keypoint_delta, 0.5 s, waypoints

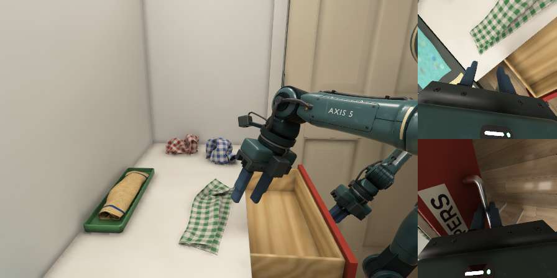R 382 543 770, -60 79 6, 79 61 -6, 12. L 78 300 516, -37 93 3, 82 31 48, 44. Base. Camera 1208, 0 32 95, 100 0 0

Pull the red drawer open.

R503500498506505500499499500 L500500500 B473499500
